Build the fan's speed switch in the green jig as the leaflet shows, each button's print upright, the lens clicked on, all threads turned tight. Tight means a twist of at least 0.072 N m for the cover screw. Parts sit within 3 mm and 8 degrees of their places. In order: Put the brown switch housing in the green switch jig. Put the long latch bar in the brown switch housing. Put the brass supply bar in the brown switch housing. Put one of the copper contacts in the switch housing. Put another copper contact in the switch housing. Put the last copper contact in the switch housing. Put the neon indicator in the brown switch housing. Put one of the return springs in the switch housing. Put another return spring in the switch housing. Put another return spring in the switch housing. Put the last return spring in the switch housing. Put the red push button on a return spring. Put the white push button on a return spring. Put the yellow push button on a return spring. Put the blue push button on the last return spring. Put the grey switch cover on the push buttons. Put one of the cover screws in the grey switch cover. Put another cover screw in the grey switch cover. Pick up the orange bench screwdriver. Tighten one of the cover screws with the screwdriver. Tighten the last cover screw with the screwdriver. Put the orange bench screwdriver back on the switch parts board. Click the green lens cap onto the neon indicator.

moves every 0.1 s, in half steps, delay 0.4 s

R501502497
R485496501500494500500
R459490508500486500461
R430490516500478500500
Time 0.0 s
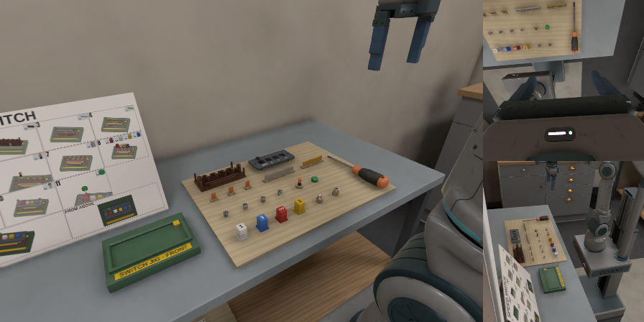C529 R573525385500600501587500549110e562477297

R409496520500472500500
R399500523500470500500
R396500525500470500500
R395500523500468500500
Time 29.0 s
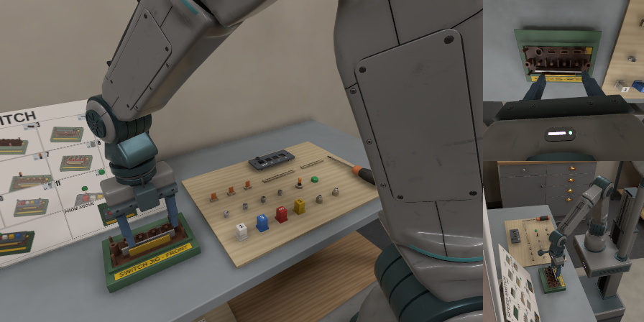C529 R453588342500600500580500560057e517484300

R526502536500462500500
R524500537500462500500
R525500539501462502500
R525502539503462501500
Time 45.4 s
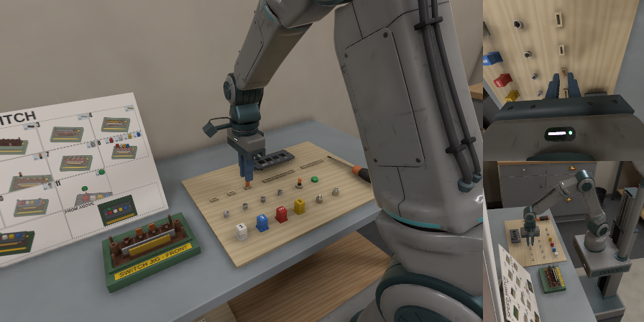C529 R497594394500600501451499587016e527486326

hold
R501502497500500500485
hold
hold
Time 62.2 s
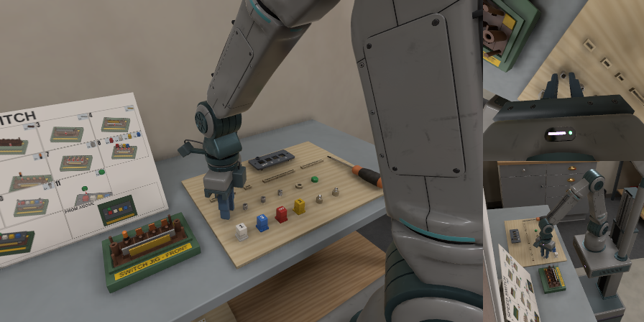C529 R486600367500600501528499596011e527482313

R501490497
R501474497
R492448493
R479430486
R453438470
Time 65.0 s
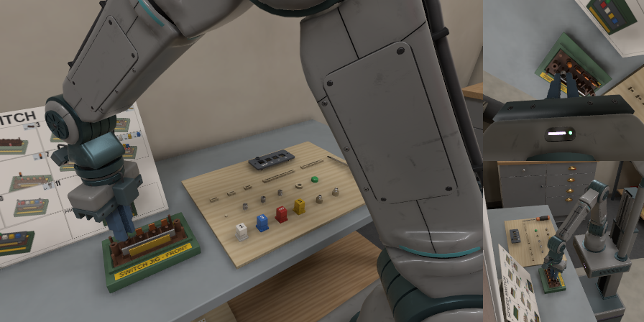C529 R440588339500600500528500596011e511488305

R501514497
R502514499
R500514500
hold
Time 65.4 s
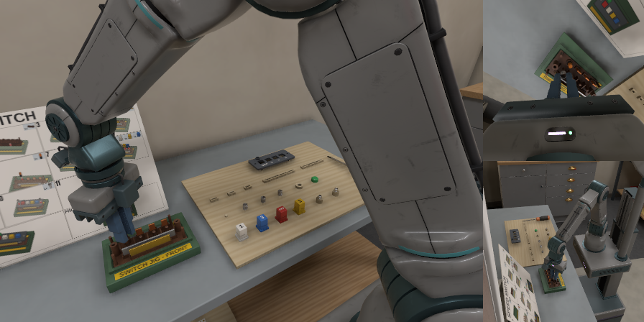C529 R439589339500600500528500596011e511488305

R501504497
hold
hold
hold
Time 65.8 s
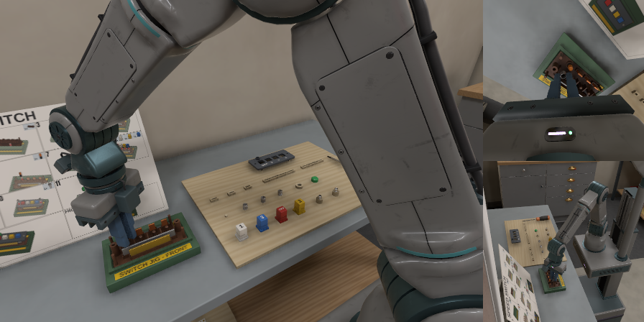C529 R439592339500600500528500596011e509489305

hold
R502500499502500499510
R502500499502500499505
hold
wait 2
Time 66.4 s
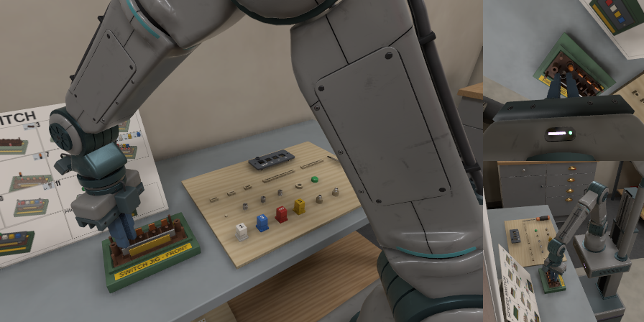C529 R439592339500600500528500596011e509489305

hold
R501488497
R507474501501498502500
R531472516501488502500
R559482532500478500508
R578490543499472498500
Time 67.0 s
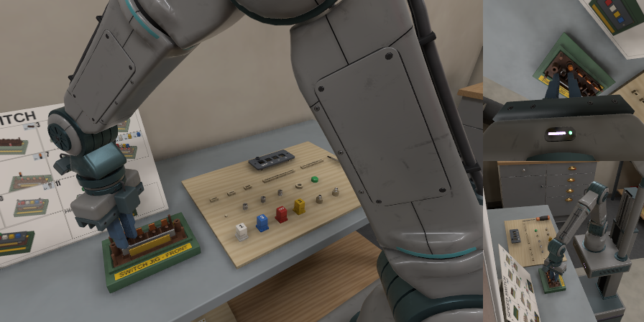C529 R439592339500600501528499596016e509489305

R587496547500468500500
R591500550500468500500
R591502550499468498500
R589502551499468498500
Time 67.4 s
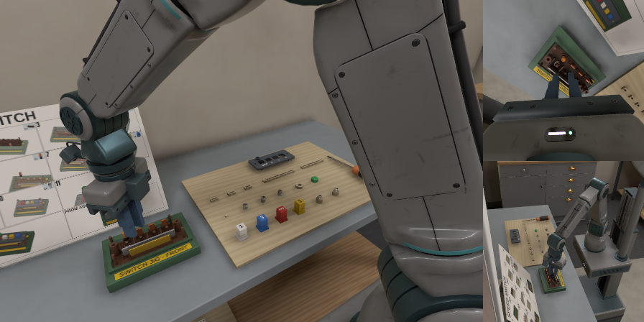C529 R446587343499600501519499598024e516486306

R589500551500468500500
R591500550500468500500
R590504548500466500500
R586516548502466499500
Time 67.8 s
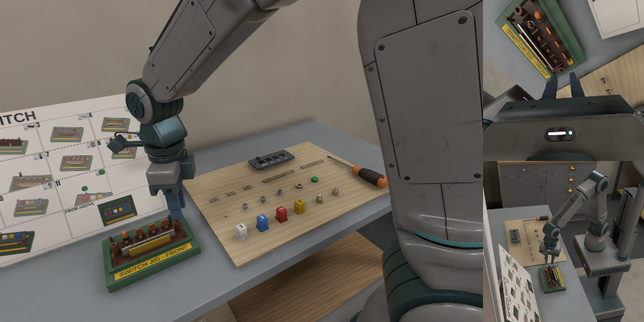C529 R464586354500600501496499600024e527482308

R579528545502468499500
R556542530500474500500
R530546514500480500500
R509530504
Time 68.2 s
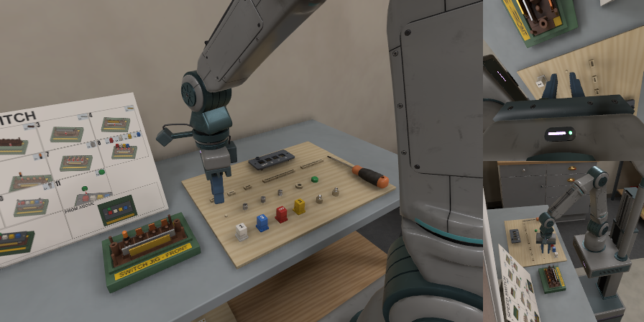C529 R484587366499600500471500596024e535480310

R504512498
R501502497502500499500
hold
R500500500
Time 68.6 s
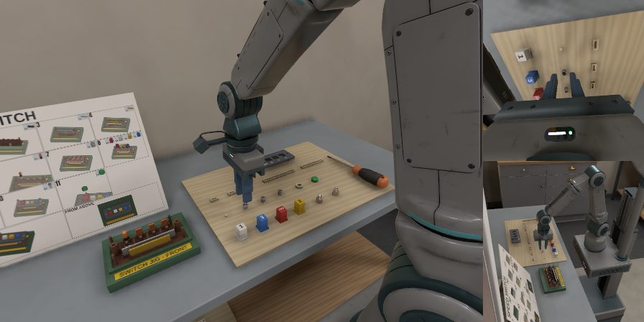C529 R496594373499600500453499588024e535481314

hold
hold
R502508499e481506507
R502516499498500501500
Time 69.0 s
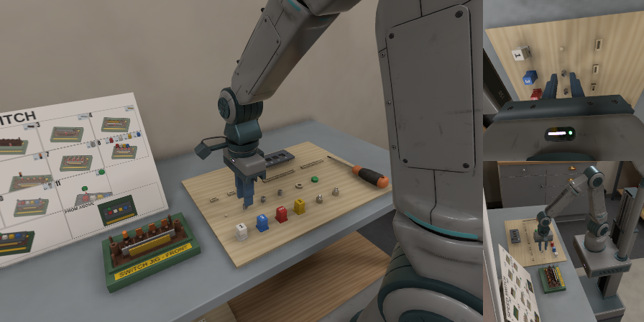C529 R496596373500600501452499588024e535481314

R499520498
R502518499
R502512499
hold
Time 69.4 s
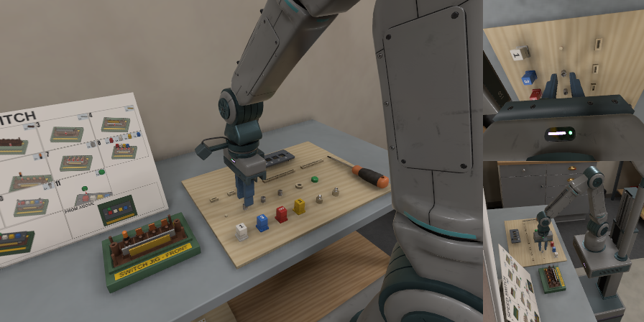C529 R496597373500600501452499588024e534481314

hold
R501500497500500500476
hold
hold
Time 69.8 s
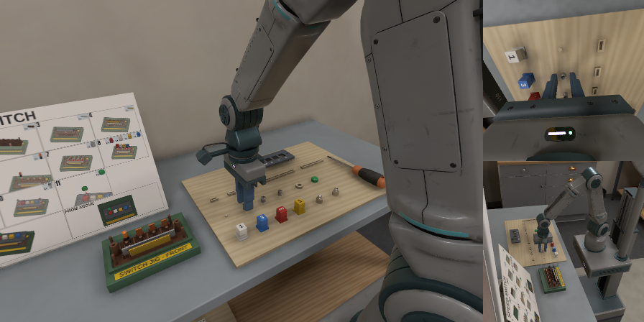C529 R496600373500600500452500588024e531482316

hold
hold
hold
R502490499
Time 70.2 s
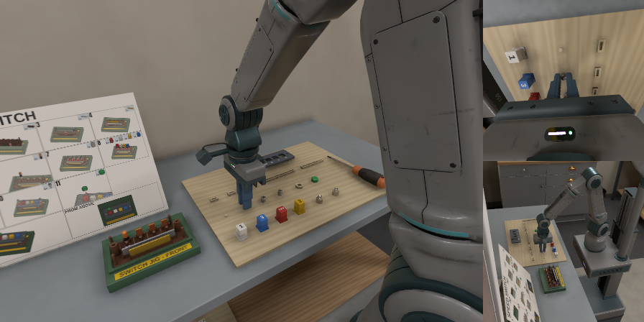C529 R496600373500600500452500588011e531482316

R501474497
R495450494
R483434489
R459440474
R434458460
R419480452
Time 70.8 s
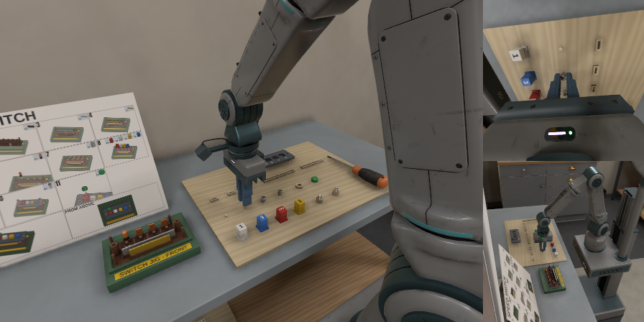C529 R496596373500600500452500588011e533481315

R415494449
R414500447
R414502447
R414502447
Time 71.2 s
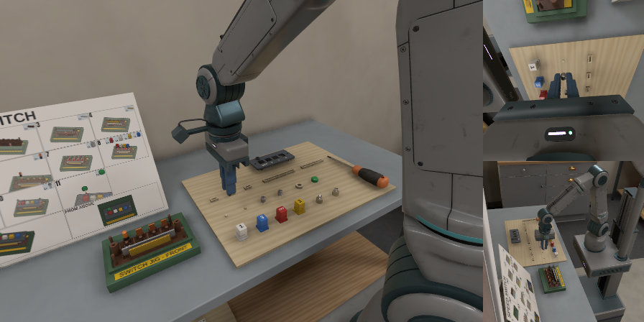C529 R485584367500600500452499588011e537479309

R413502448
R415504449
R419508452
R435516461e445522499
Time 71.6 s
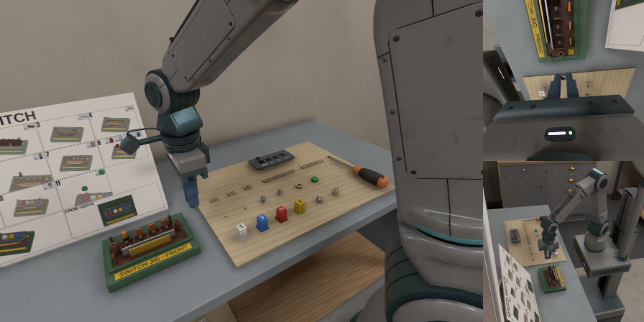C529 R469584357500600500452500588011e530481309

R457524473
R478518484
R495506494
hold
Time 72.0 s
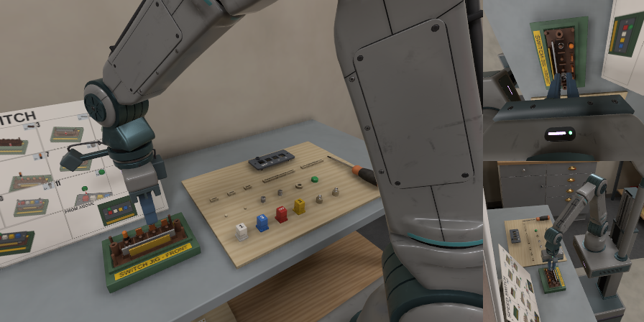C529 R448585345500600500452500587011e520484309

hold
R502506499
R502510499
R502512499
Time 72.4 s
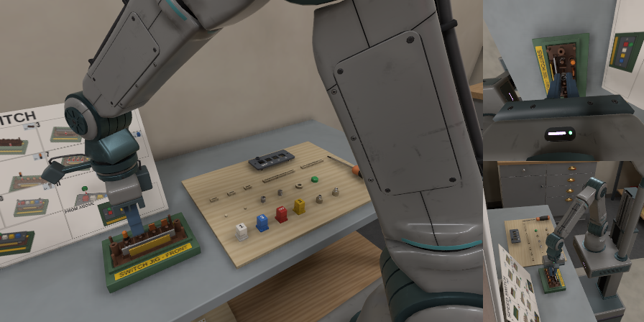C529 R444588342499600500452500588011e515486308

R502514499
R504514498
R502514499
hold
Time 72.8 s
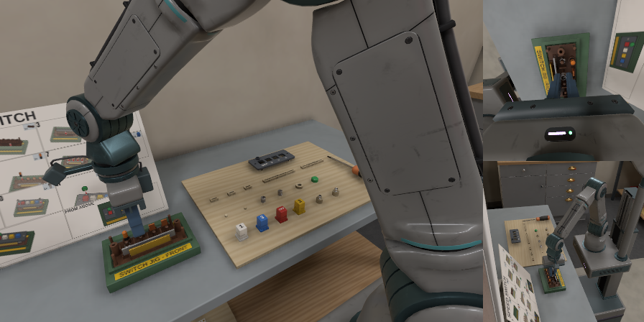C529 R444589343499600500452500588011e515486308

R501504497
hold
hold
R502500499500500500510
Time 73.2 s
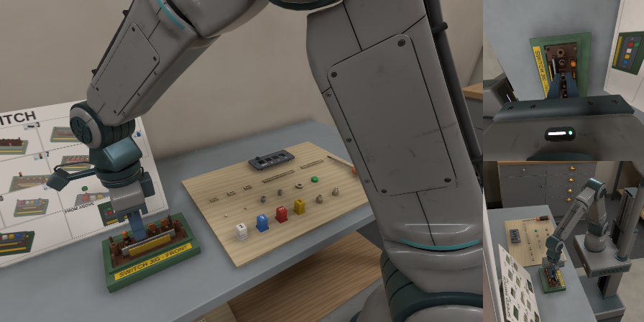C529 R444592343499600500452500588011e513487309

R502500499500500500505
hold
hold
hold
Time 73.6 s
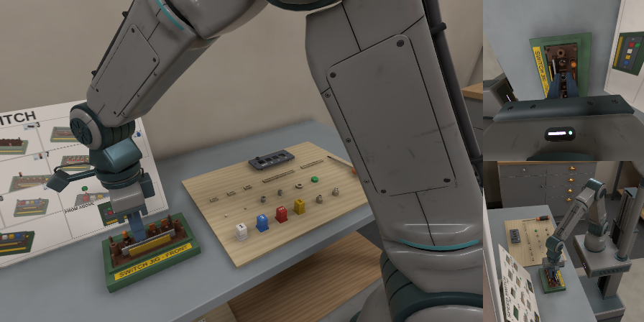C529 R444592343499600500452500588011e513487309

hold
R501488497
R507476501
R536474517
R566480536500500500508
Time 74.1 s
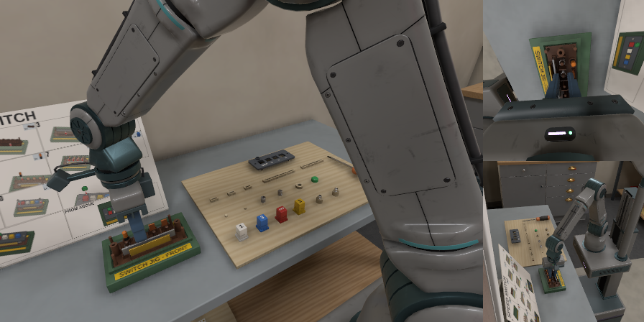C529 R444592343499600500452500588016e513487309

R587490547
R596498552
R598500555
R598500555
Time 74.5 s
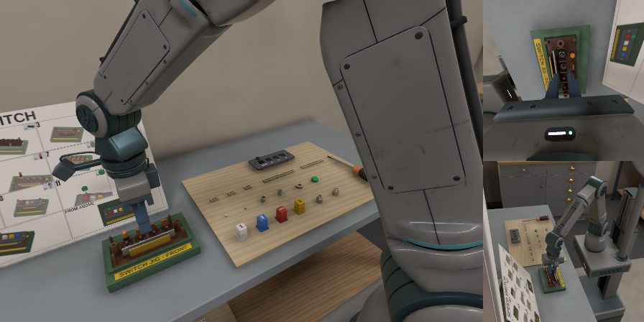C529 R449587345499600500452500587019e517485309

R600500554
R600500554
R597500553
R597504553
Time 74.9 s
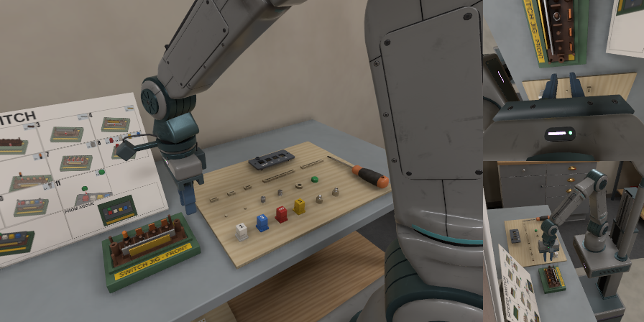C529 R469586358499600500452500587024e528482310

R596514552
R588526549
R563542535
R536550517
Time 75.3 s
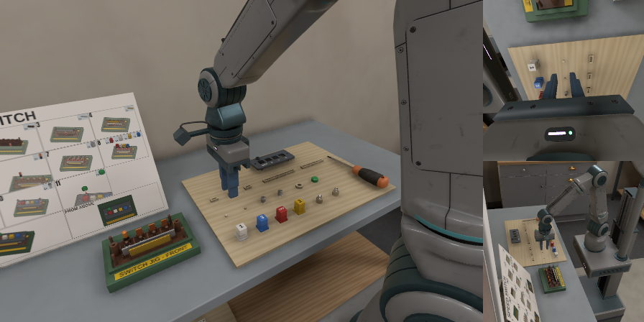C529 R490586370499600500452500587024e537480310

R514534506
R504512500502500499500
hold
hold
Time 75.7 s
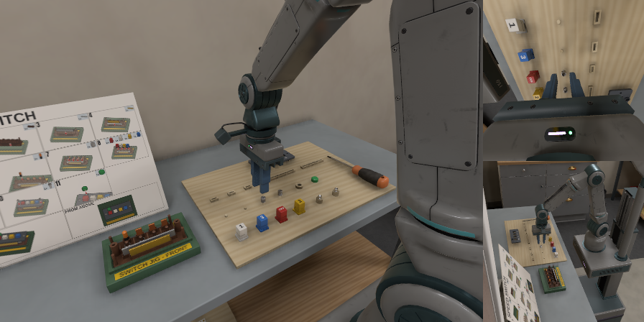C529 R506593379499600500452500587024e538480314

hold
hold
hold
R499502498
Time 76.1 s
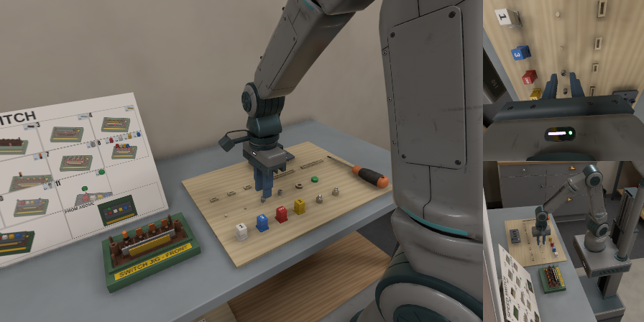C529 R507596380500600500452500587024e537481317

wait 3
R502508499
R504516498e480506510
R504520498
R501518497
hold
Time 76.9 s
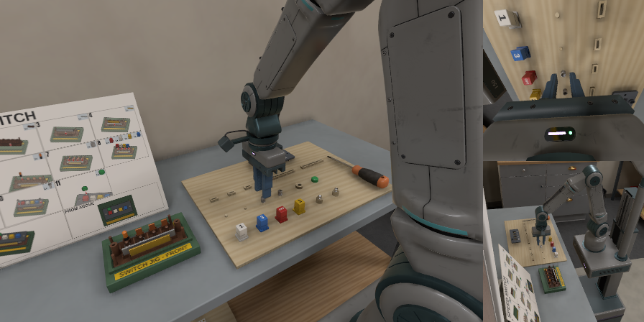C529 R507596380500600500451500587024e537481317

R501504497
hold
R501502497500500500476
hold
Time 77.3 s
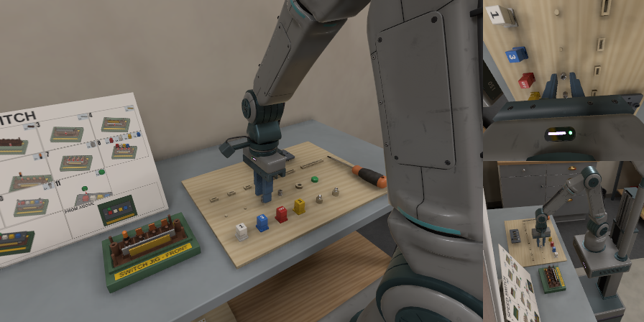C529 R507600380500600500451500587024e534482318

hold
hold
hold
hold
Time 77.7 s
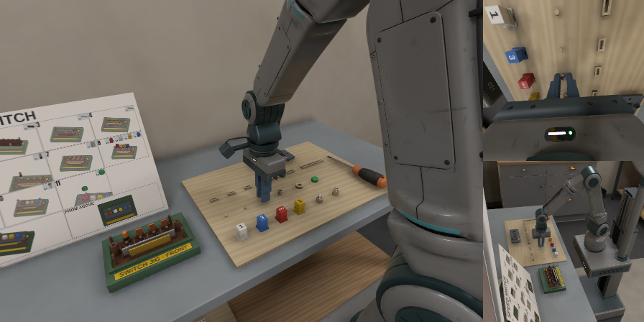C529 R507600380500600500452500587011e534482318

R502490499
R499474498
R492446493
R479428486
R451438471
R425462455
R412484447
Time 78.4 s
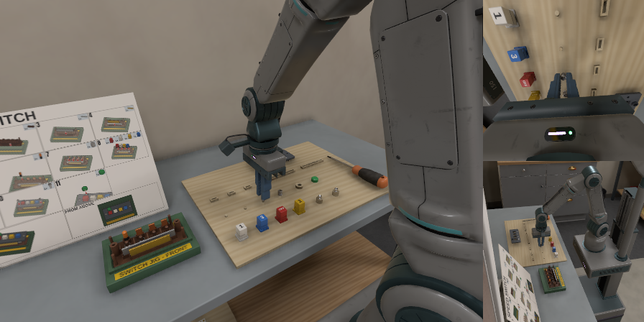C529 R507597380500600500452500587011e535481317

R408496444
R405502443
R405502443
R406502445
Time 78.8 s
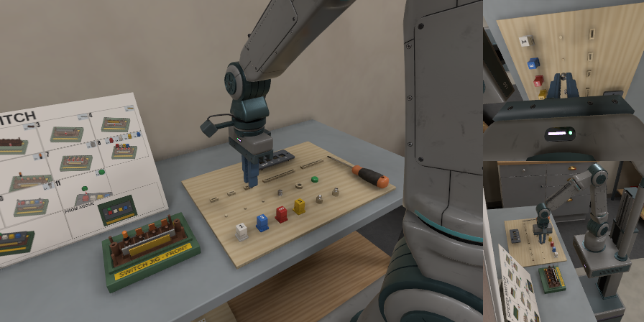C529 R497585374500600500452500588011e540479310

R406500445
R406504445
R411508445
R428518456e444520500
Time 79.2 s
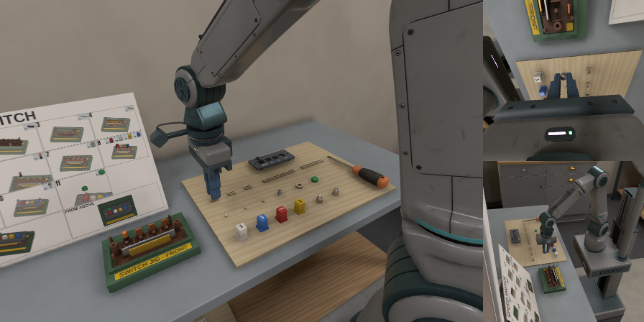C529 R477584362500600500451500587011e534480309

R450524469
R476518483
R495506494500500500500
R502500499
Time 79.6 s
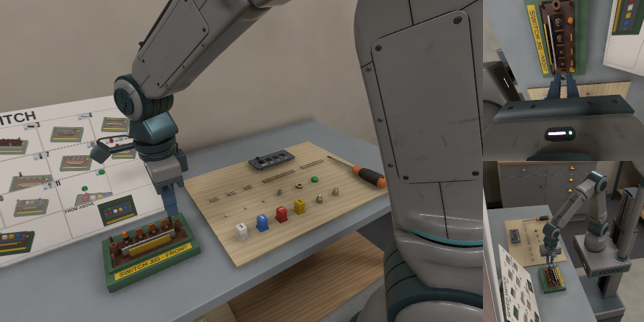C529 R457585350500600500452500587011e524483309

hold
hold
hold
hold
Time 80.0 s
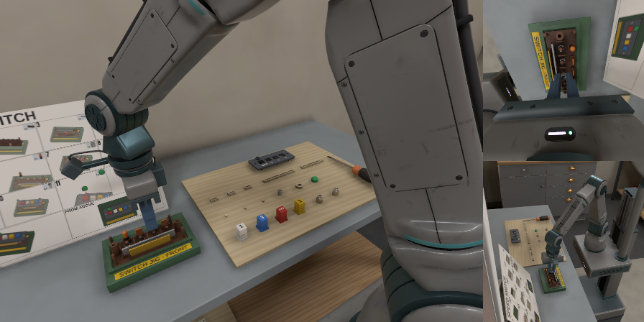C529 R450588346500600500452500587011e518485309

R504502498
hold
hold
R502500499
hold
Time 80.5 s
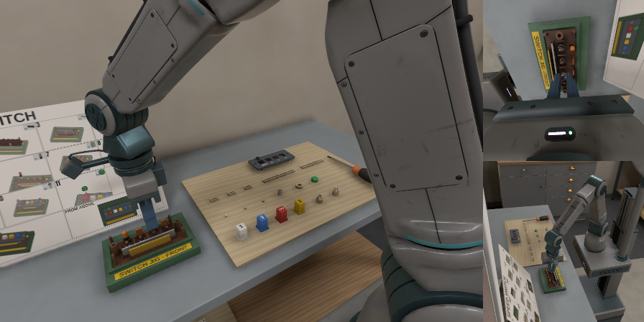C529 R450588346500600500451500587011e518485309

R502502499
R499506498
R499512498
R501514497
R502514499
R502514499
R501512497
